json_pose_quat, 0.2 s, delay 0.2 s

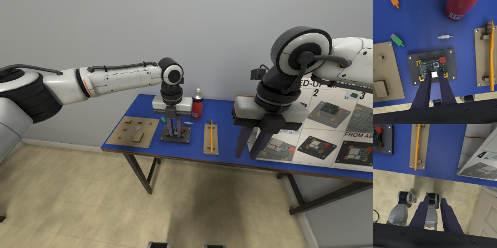R 360 -158 931, -8 1 -100, -9 -100 0, 30. L 509 61 840, 0 0 -100, -10 -100 0, 20. Base. Head 2 45. Camera 151 3 1253, 71 2 -71, 4 -100 0
{"right": {"position": [0.360, -0.158, 0.931], "rotation": [0.002, -0.998, 0.047, 0.038], "gripper": 0.030}, "left": {"position": [0.509, 0.061, 0.840], "rotation": [0.001, 0.999, -0.048, -0.002], "gripper": 0.020}, "base": [0.000, 0.000, 0.000], "head": [0.035, 0.786]}

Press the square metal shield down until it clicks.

{"left": {"position": [0.513, 0.068, 0.847]}}
